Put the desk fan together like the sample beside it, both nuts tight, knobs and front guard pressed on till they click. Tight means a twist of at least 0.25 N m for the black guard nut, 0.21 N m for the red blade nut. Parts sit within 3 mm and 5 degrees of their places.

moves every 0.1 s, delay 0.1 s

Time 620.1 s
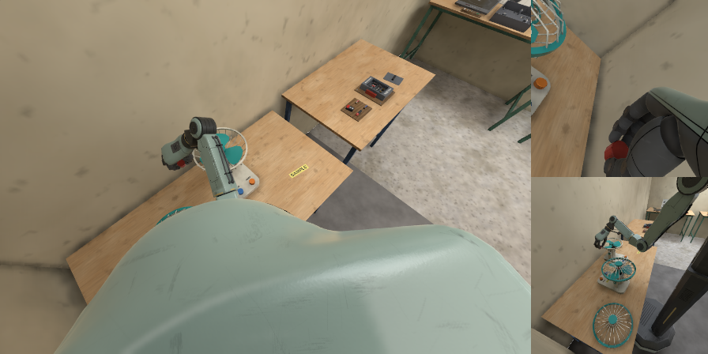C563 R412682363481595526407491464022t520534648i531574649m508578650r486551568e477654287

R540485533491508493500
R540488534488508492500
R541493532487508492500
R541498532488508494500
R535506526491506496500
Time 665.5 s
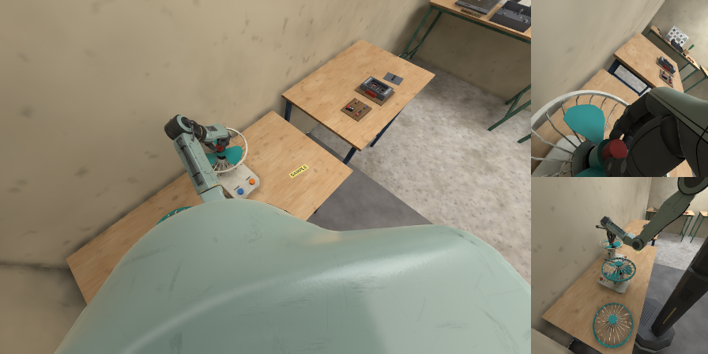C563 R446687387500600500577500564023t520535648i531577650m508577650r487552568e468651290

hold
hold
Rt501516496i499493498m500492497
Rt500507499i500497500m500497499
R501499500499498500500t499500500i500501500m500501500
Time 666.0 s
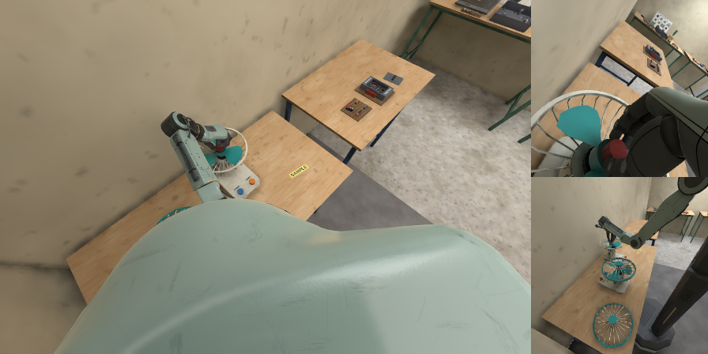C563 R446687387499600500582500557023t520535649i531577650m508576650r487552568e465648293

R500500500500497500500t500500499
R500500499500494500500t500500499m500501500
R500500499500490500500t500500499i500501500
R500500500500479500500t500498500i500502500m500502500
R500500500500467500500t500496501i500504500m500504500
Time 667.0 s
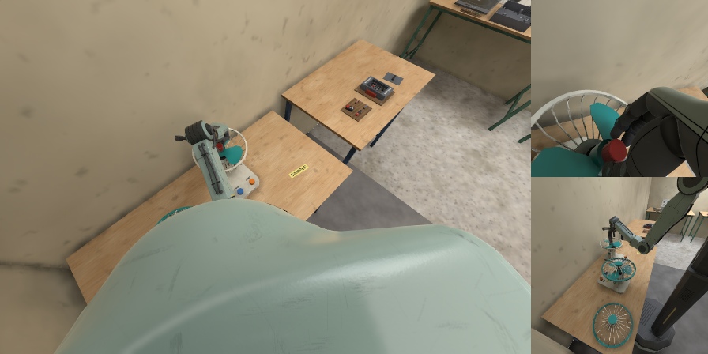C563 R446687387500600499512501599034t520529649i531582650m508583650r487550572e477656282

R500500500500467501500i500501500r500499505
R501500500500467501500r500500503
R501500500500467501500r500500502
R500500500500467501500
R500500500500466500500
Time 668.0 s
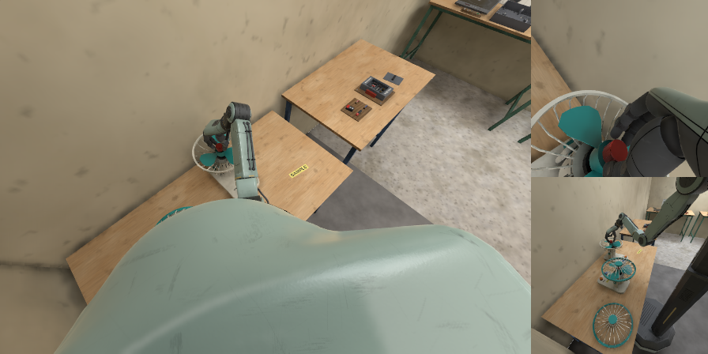C563 R446687387501600500406500535034t519530649i531583650m508583650r487548580e486651296

R500499501499462500500
R500500500499462500500
R500499500499463500500
R500499500500465500500
R500499499500478500500
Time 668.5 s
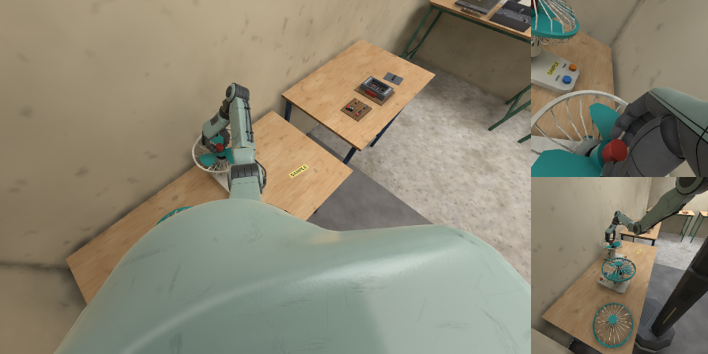C563 R447687387500600500407500464034t519530649i531583650m508583650r487548580e484635316

R500499500500492500500
R500499500
hold
Rt500502500i500499500m501498500
Rt500506500i500495500m501494500
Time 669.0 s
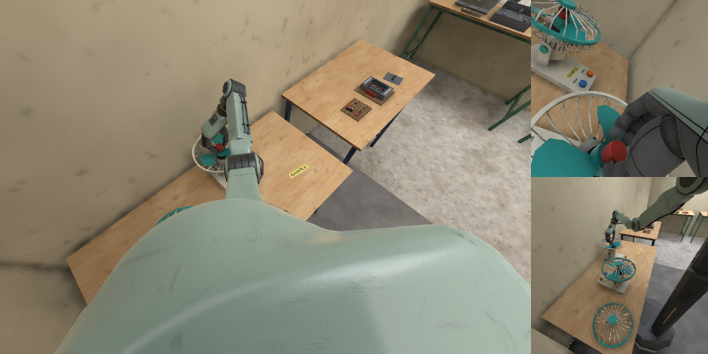C563 R446687387500600500413500451034t519530649i531583650m508583650r487548580e482630322

Rt500509500i500492500m500491500
R500500499499501500500t500501500i500490500m500494500
R500500499499503500500i500495500m500499499
R501501499500509500500t501509498i499499499m500496498r500500499
R501501500500516500500t502518495i499497498m499493497r500500497
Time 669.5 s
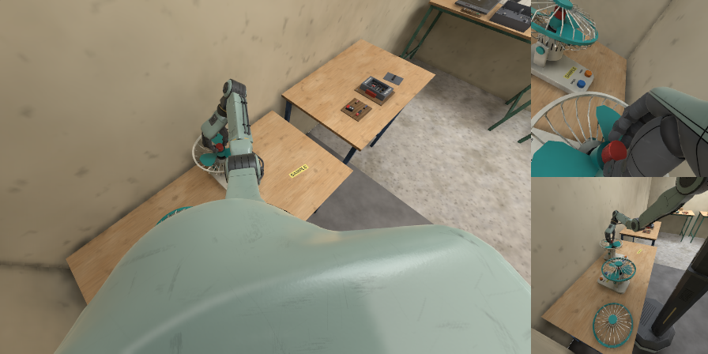C563 R446687387500600500411500455026t519531649i531575650m508578650r487548580e482630321

R501500500500525500500t503524493i498494497m499490496r500500496
R500500500500533500500i499492498m499489496
R499499499501537500500t503518495m500490496r500500497
R499499499501537500500t503520495m500489496r500500497
R500500500500537500500r500500497
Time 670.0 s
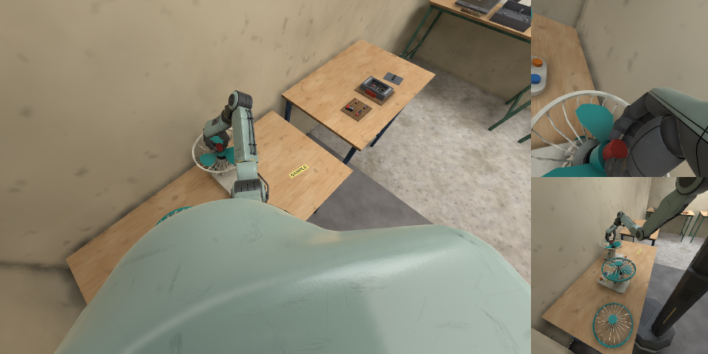C563 R447687387501600500400501510023t519535649i531576650m508577650r487548575e486643307

R500500500500537500500t503520494r500501497
R500500499501537500500r500501497
R500500499501537500500
R500500500500536500500i498491497r500501497
R500500500500535500500
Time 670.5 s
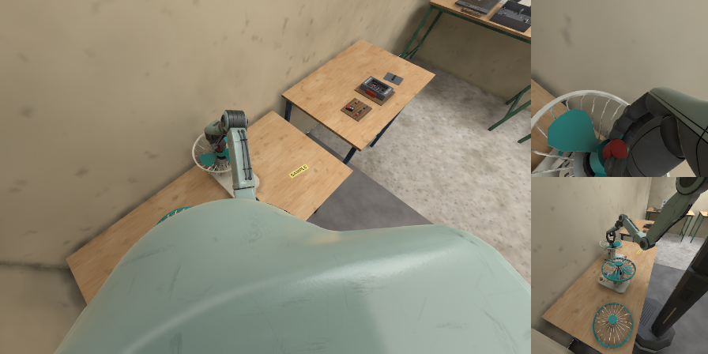C563 R447687387500600499431500573022t519536649i532577650m508578650r487550570e485654289

R500500500501535500500
R500500500501534499500r500502499
R500500500500534499500
R500500500500534500500
R500500500500534500500
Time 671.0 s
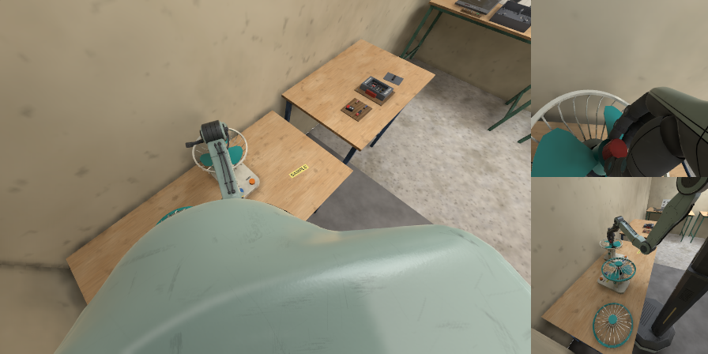C563 R447687387499600500491500600022t520536649i531577650m508577650r487552568e481657281

R500500500500535499500
R501500500500536499500
R501500500500536500500
R501500500500537500500t500519494
R501500500500537499500
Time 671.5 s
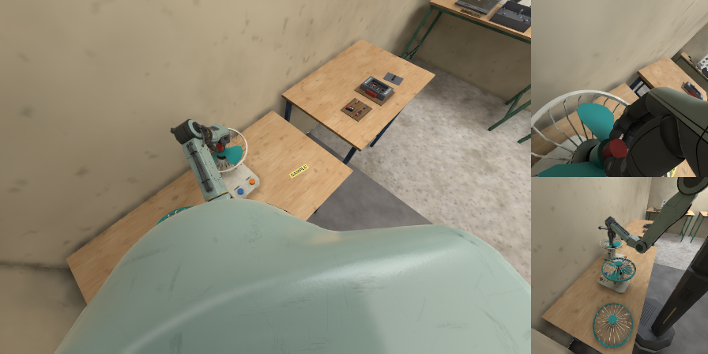C563 R446687387499600500556500583022t521535649i531577650m508577650r487552568e473655285

R501500500500532499500
R501499500500518499500
hold
R501499499499501500500
hold
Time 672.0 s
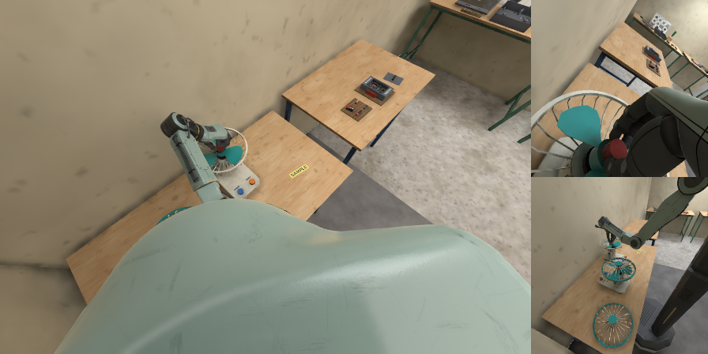C563 R446687387500600501583500556023t520535649i531577650m508577650r487552568e465649293

R501500499500499500500
hold
hold
R501499499500500500500
hold
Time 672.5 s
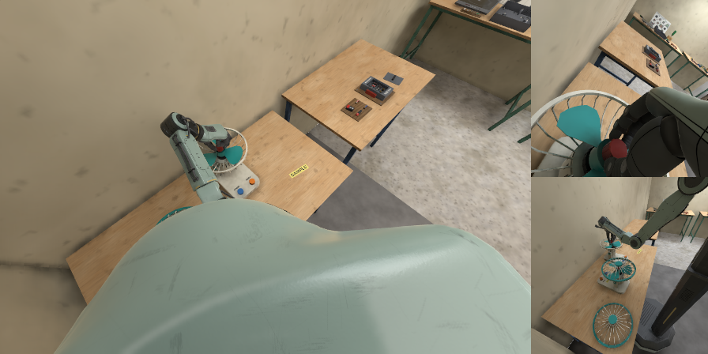C563 R446687387500600500583500556023t520535649i531577650m508577650r487552568e465648293

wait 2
Rt500515496i499493498m500492497
R501500499500498500500t500505499i499498499m500497499
Rt500499500i500501500m500501500
R501500499500497501500
R501500500500494500500t499500500i500501500m500501500
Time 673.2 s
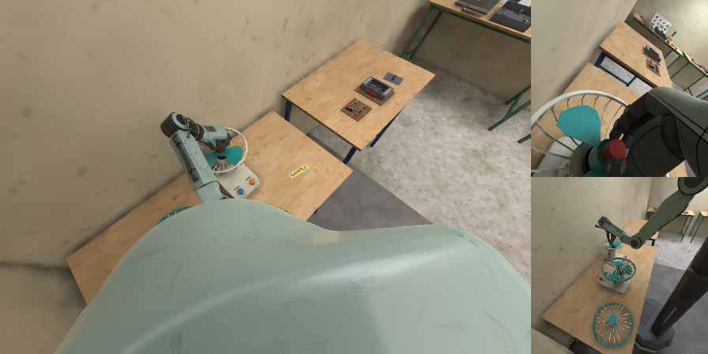C563 R446687387500600501582500557026t521533649i531578650m508578651r487552568e465648293

R501500500500489500500t499500500m500501500
R500500500500477500500t500498500i500503500m500503500
R500500500500467500500t500496499i500504500m500504500
R501500499500463501500i500503500
R500499499500462501500t500498500m500502500r500498505
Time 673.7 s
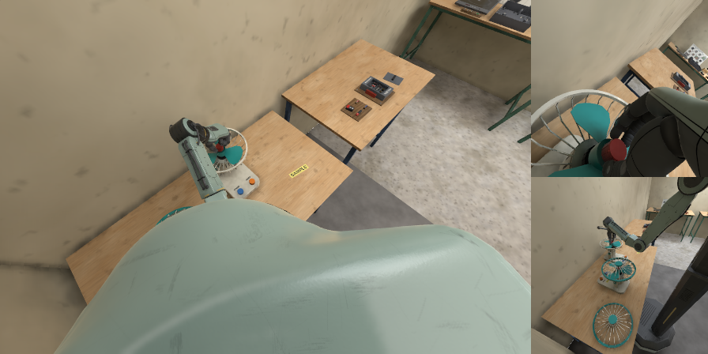C563 R446687387500600500553500585033t520530649i531582650m508581650r487552568e471653287

R500499500500463501500t499500500r500499506
R500500501501464501500r500499506
R500500501501465501500m500500499r500499506
R500499500500466501500i499500500r500498505
R500499500500466501500r500498504
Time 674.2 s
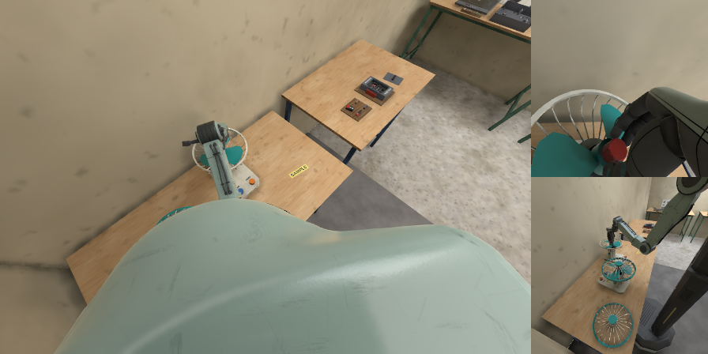C563 R447687387500600499487501599034t519529648i531582650m508583650r487550576e480657281

R500500500501466501500
R500500500500466501500r500500501
R500500501500465501500r500500501
R500499501500465501500
R501499501500464500500
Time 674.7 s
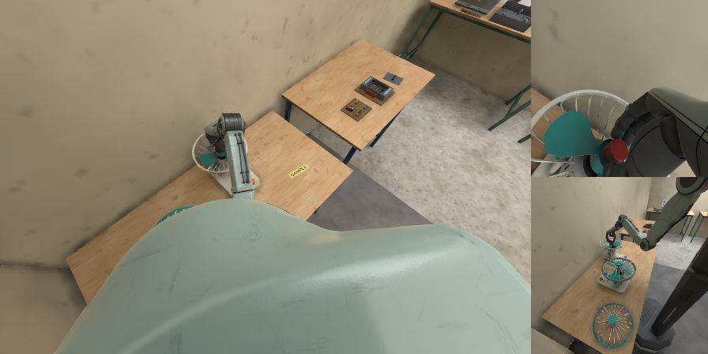C563 R447687387500600500429500570034t519529648i530583650m508583649r487548579e485655287

R501499501500462500500
R500499500499461501500
R500499500499461501500
R500499501499461500500
R500499501499462500500
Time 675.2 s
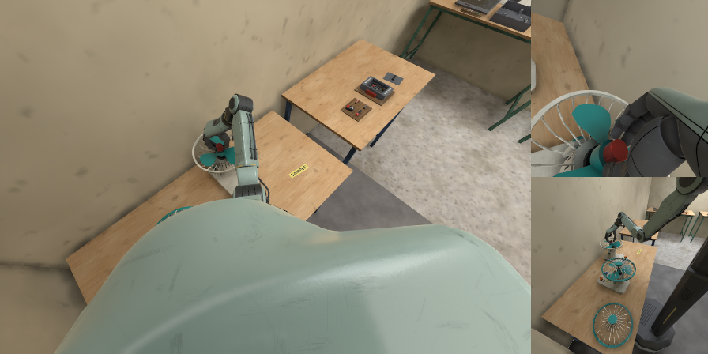C563 R447687387500600500400500505034t519529648i530583650m508583649r487548580e486646304

R499499500500463500500
R499499500500464500500
R499499500499476500500
R500499500500491500500
R501500500500498500500
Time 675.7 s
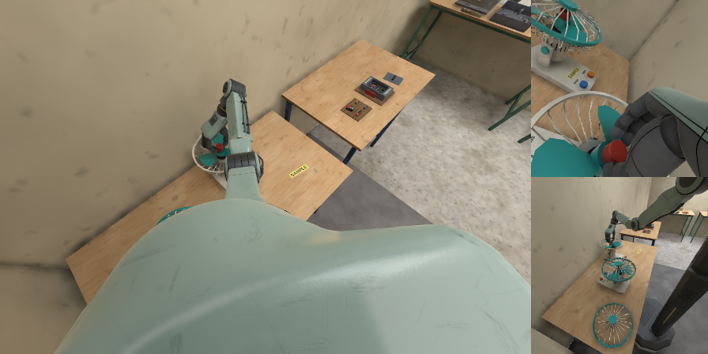C563 R447687387500600500414500449034t519529648i530583650m508583649r487548580e482629322

hold
R500499500
hold
hold
R500501500t500503500i500496500m500496500
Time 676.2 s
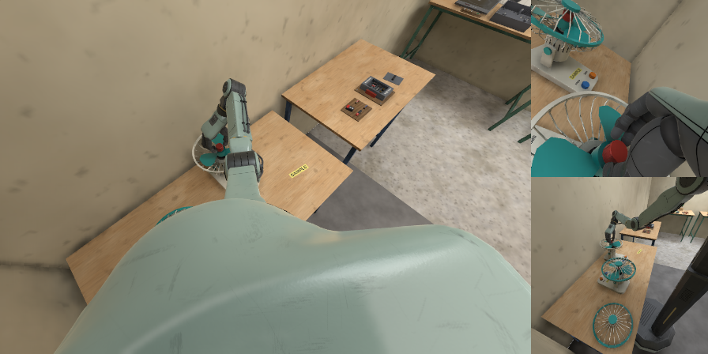C563 R447687387500600500414500449034t519529648i530583650m508583649r487548580e482628322

R500502501t500507500i500493500m500493500
R500502501501501499500t500510500i500490500m500490500
R500501500501503499500t500504500i500495500m500495500
R500500500500508500500t500505499i500497499m500497499r500500499
R500501500500514500500t502517495i499493497m499493496r500500497
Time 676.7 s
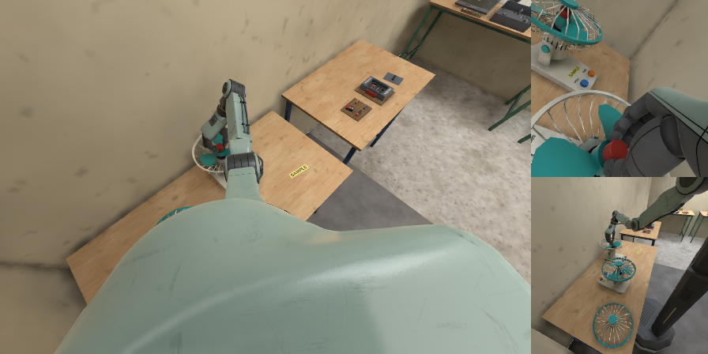C563 R447687387501600500412501452025t519533649i531576650m508577651r487548580e482629322

R500501500500523500500t503528490i498488496m499487494r500500496
R500500500500532500500t503529490i498487496m499487494
R500500500500537500500t503529490i498486496m499485494r500500497
R500500500501539500500i498485495r500500497
R500500500501540500500r500500497
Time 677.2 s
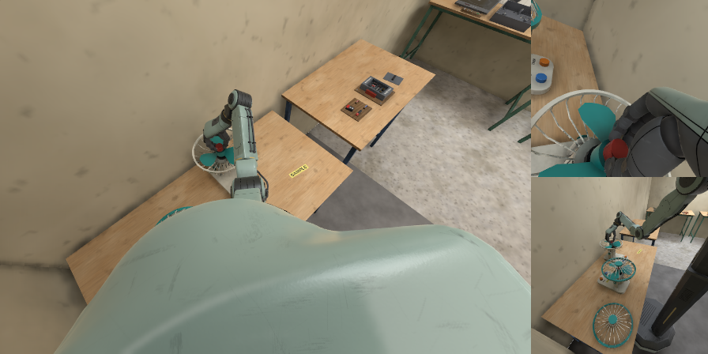C563 R447688387501600499400501505021t520535648i531575650m508577650r487548575e485642309

R500500500501540501500r500501497
R500500500500539500500r500501497
R500500500500538500500
R500500501501536500500r500501497
R500500500500534500500
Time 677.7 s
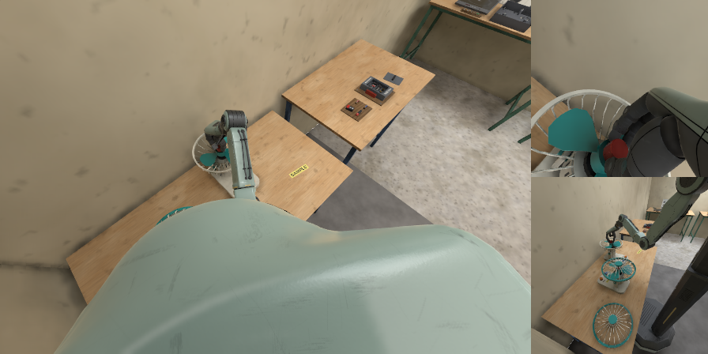C563 R447688387500600499430501572021t519535648i531575650m508576650r487549570e485654290

R501500500500534500500
R501500501500534500500r499502499
R501500500500533499500t504526491i497488496m500486494
R501500500500531499500t504523493i498490497m500488495r500501499
R502500500500529499500t505525492i498489497m499486495
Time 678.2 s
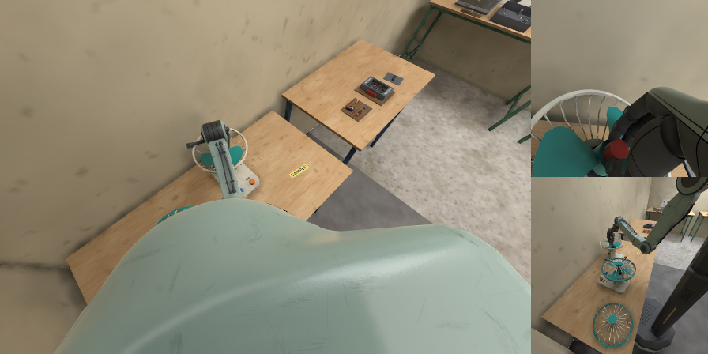C563 R446688387500600499487501599021t517535648i531574650m509577650r486552568e482657281

R502500500500527500500t507528491i498488496m499484494
R502500500500526500500t508529490i497487496m498483493
R502500500499526499500t510529490
R502500500499526499500i497488496m498483493
R503500499499527500500
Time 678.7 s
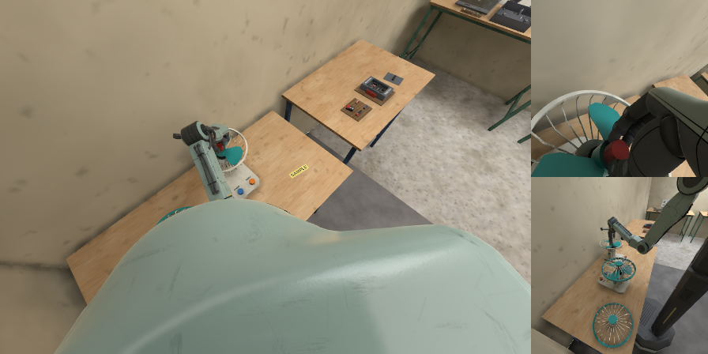C563 R446688387499600500536500593020t514535648i531572649m508578650r486552567e476656282

R503499499499527500500t514529490
R503499499499520499500
hold
Rt516529489i497491496m500482492
R502499498
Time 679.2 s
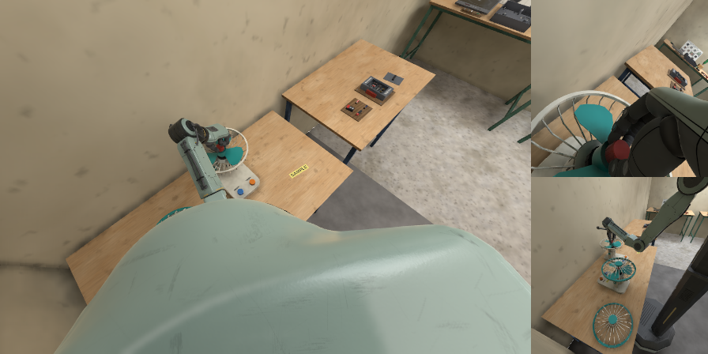C563 R446688387500600501563499578019t513536648i531571649m508578650r486552567e470653287

hold
hold
Rt516529490i497489496
hold
R500499499499502501500t517529490
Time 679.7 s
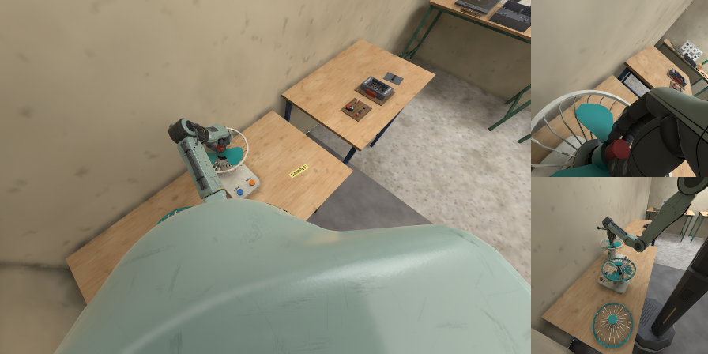C563 R447688387500600501563499578019t515537648i532572649m508578650r486552567e470653287

hold
hold
Rt512519494i497493497m499487495
Rt502505499i499498499m500497499
Rt499500500i500501500m501500500
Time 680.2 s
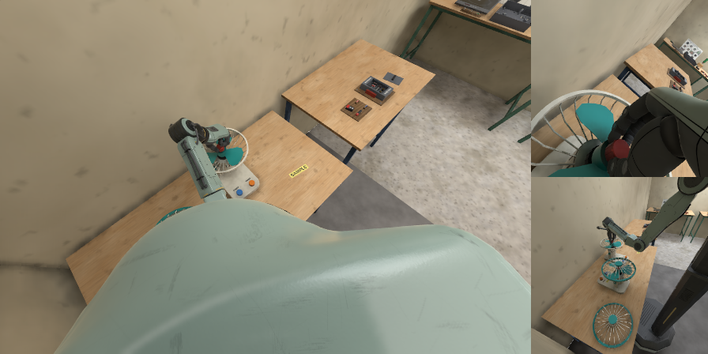C563 R446688387500600500563500578020t516536648i532572649m508579650r486552567e470653287

Rt500499500m501500500
Ri500501500m500500499
R500499500t501499500
Rt501497500i500503500m500503500
Rt502492500i500509500m500507500r500498504
Rt503490500i500515500m500511500r500499506
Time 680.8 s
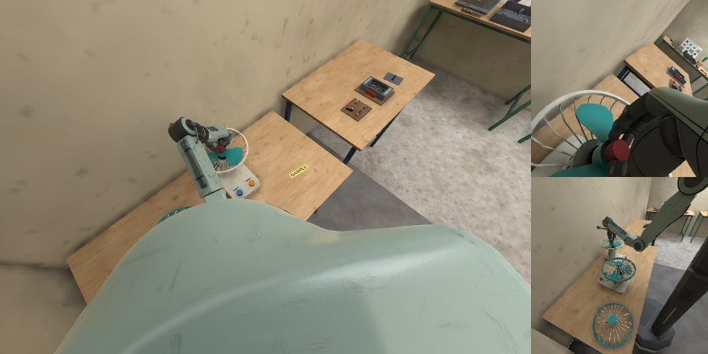C563 R446688387500600500564500577028t515532648i532576649m508582650r486552567e470652288

Rt503493501i499511501m500506500r500499507
Ri498505501m500501500r500499507
Rt502500500i499500500m500497500r500499506
Rr500499504
Rr500499502
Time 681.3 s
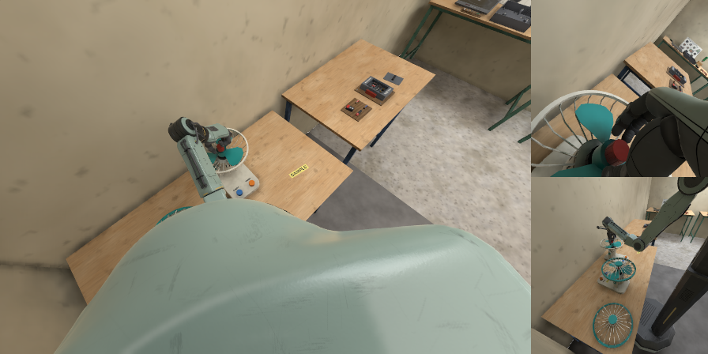C563 R446688387499600500564500577044t519524649i531588650m508588650r487549578e470652288

hold
hold
R500490500t500497500i500503500m500503500
R499478499500499500500t500493500i500506500m500507500
R494471497502496500500t500491500i500508500m500509500
R487472494503492501500
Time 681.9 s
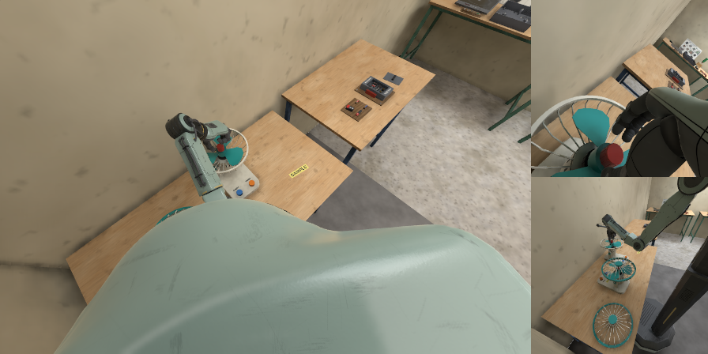C563 R446681387499600500563500578052t519521648i531592650m508592650r487548579e469652289

R478481489506489502500
R471490485510487503500
R468496483512486504500
R469499482511486505500
R469501480511486505500
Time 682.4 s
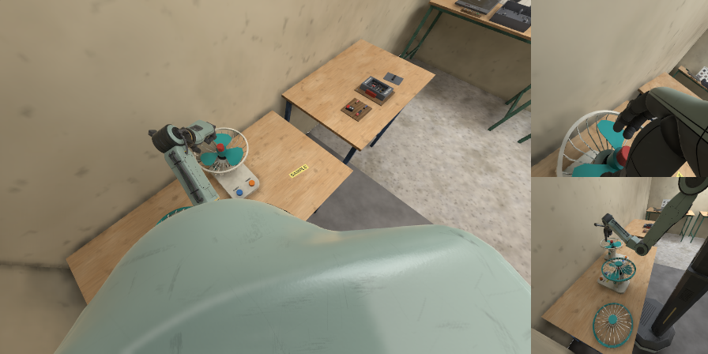C563 R432674381493598516544489589062t519516648i531596650m508597650r487548579e470656279

R468503477510485505500
R466504473507484503500
R464504470505483501500
R464505468503482500500
R466505467502482499500
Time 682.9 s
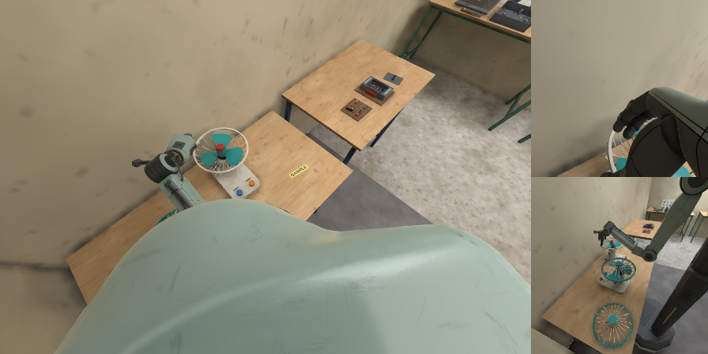C563 R412675367482595526516477596062t519516648i531596650m508597650r487548579e475661265

R468505466501482499500
R469506464501481498500
R471505463502481498500
R473505462502481499500
R475506462501482499500
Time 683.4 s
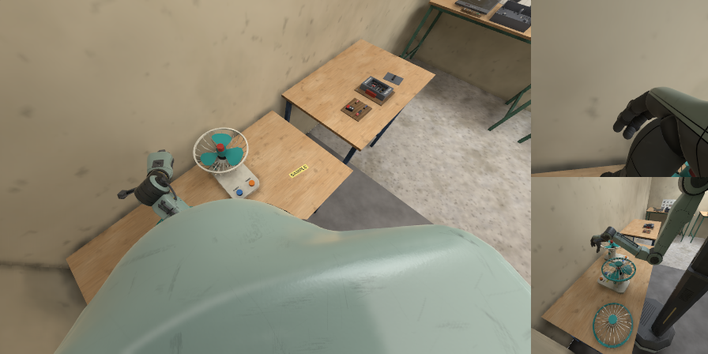C563 R394678347477595523481473594062t519516648i531596650m508597650r487548579e479663257

R477506461501482498500
R478506460502481498500
R480507460502481499500
R482507460502482499500
R484506459502482498500
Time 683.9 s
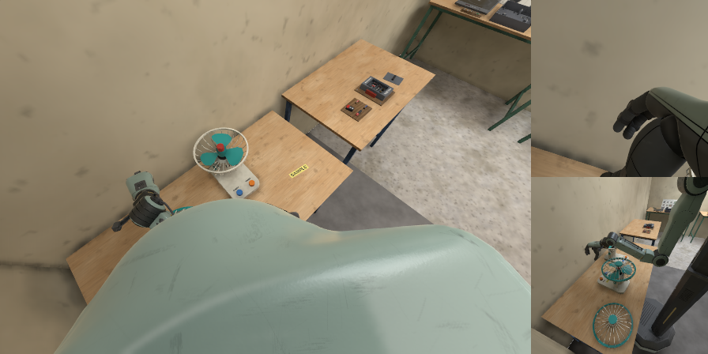C563 R381681325474595518449470580062t519516648i531596650m508597650r487548579e484664250

R485506458502481498500
R486507458502481498500
R488508458502482499500
R490508457502482499500
R492508457502482499500
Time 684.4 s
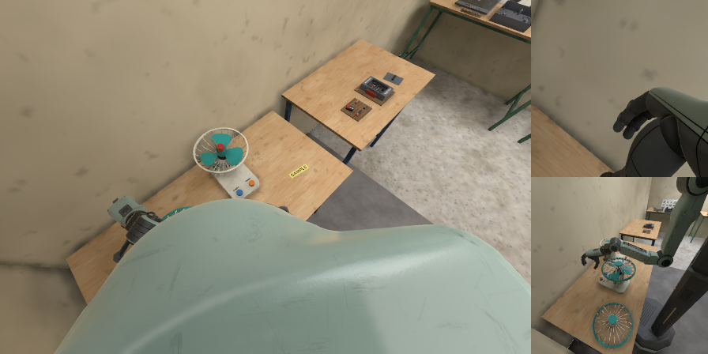C563 R373685301472595514423469556062t519516648i531596650m508597650r487548579e490664246

R493508457502481499500
R495509457501481498500
R497509456501481498500
R498509456502481499500
R500510456502482499500
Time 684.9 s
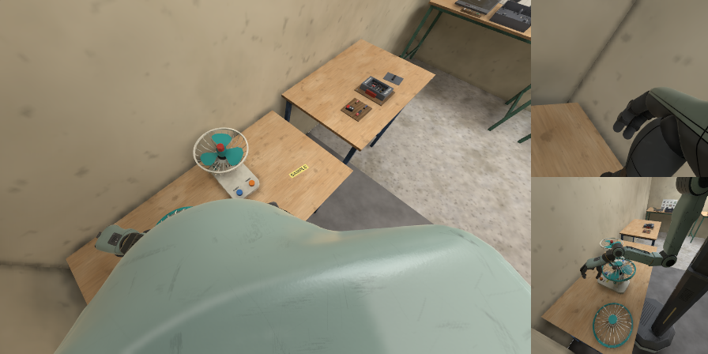C563 R370689277471595509408469524062t519516648i531596650m508597650r487548579e495664244

R502511456502482499500
R503512456502481499500
R505513456501481499500
R508514456501482499500
R509514456501482497500
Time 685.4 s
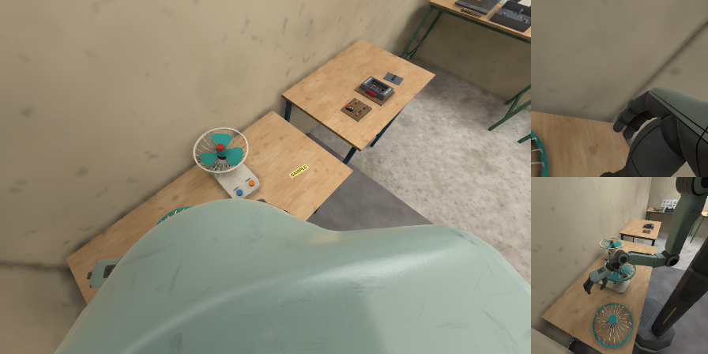C563 R371695252470595503405470490062t519516648i531596650m508597650r487548579e500664244

R510515458501482495500
R510516461501483493500
R510516464501484490500
R510517466501485488500
R510519468502485488500
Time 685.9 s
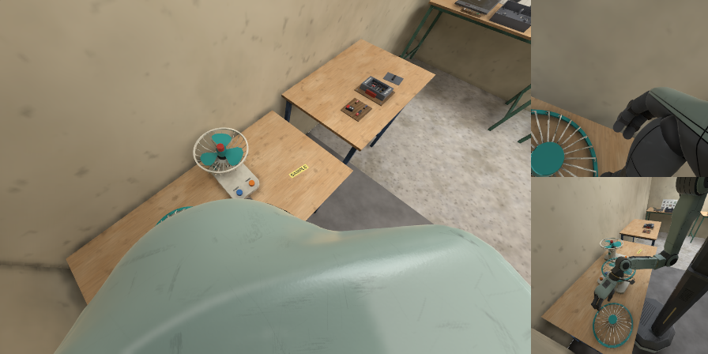C563 R377704230482598499410483459062t519515648i531596650m508597650r487548579e498664245

R510525469502485488500
R510530472502487490500
R507529482501490494500
R503524491500494497500
R501513497
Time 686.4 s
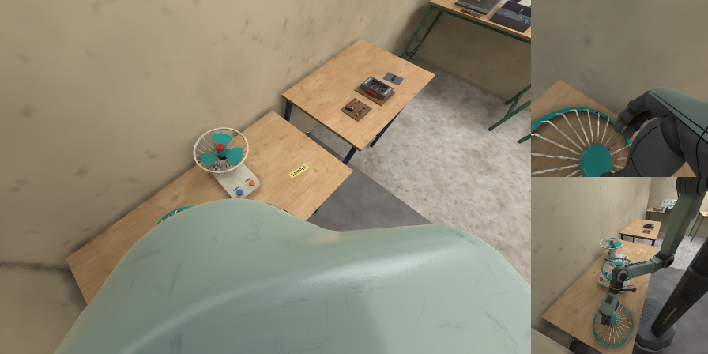C563 R382718216499600501421500439062t519515648i531596650m508597650r487548579e490664245

hold
hold
hold
R501508500
R502516500
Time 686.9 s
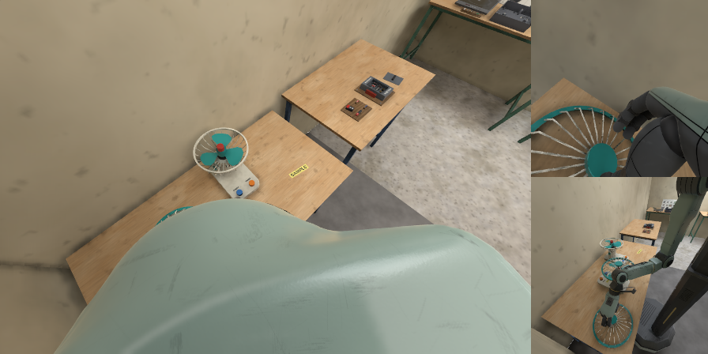C563 R382721216499600500421500439062t519515648i531596650m508597650r487548579e489664245

R502518500
R501516500
R500512500
R500508500
R500504500
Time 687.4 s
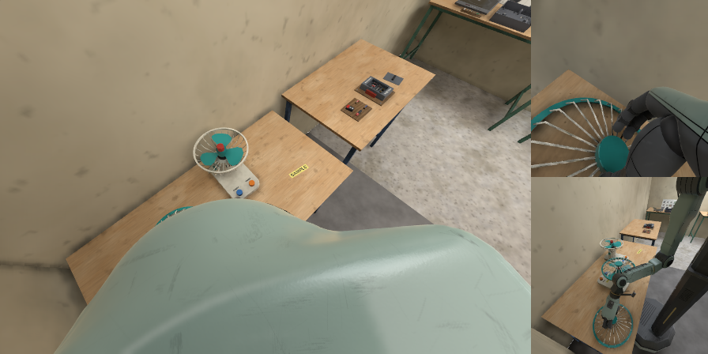C563 R383729216500600500421500439062t519515648i531596650m508597650r487548579e490664245

hold
hold
Rt500505500i500496500m500496500
Rt500508500i500493500m500493500
Rt500511500i500490500m500489500
Rt500499500i500490500m500488500
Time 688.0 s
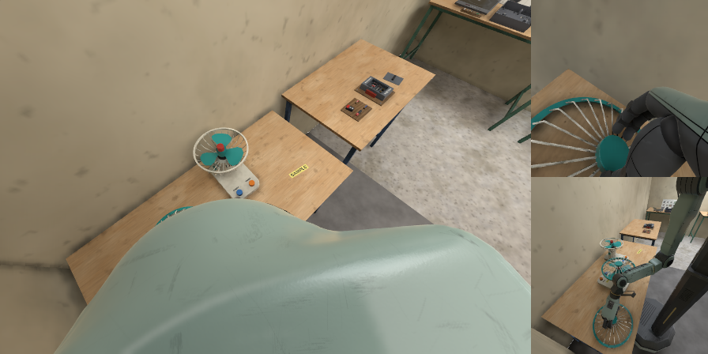C563 R383729215499600500421499439055t519518649i531591650m508594650r487548579e490664245

Rt500498500i500496500m500488500
Rt500508499i499499500m500500499
Rt501519498i499498499m499501499r500500497
Rt502526496i499495498m499499498r500500496
R500502500t502521497i499492499m500495499
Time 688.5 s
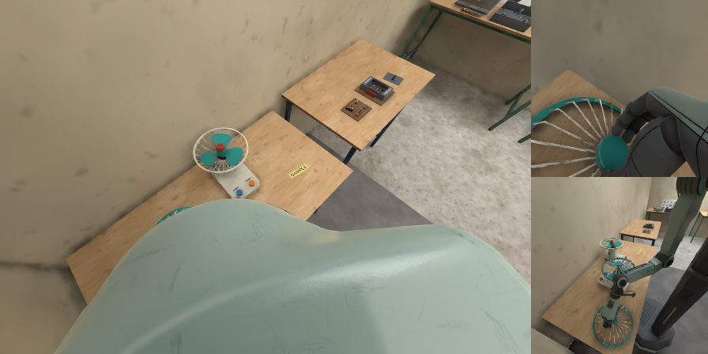C563 R383729215499600500421499439050t519520649i531588650m508590649r487548578e490664245

Rt502519497i499488498m500491498r500500497
Ri499487498r500500497
Rr500500497
Rt502520497r500501497
R500496500r500501497
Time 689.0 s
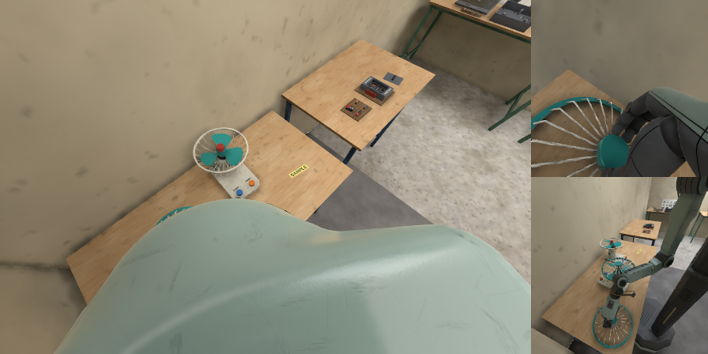C563 R383729215499600500421499439048t519521649i531588650m508589649r487548573e490664245

R500484500
R499468500500501502500t502520496r500501497
R500455501499502505500
R500448503498502508500
R500447504497503510500r500502499
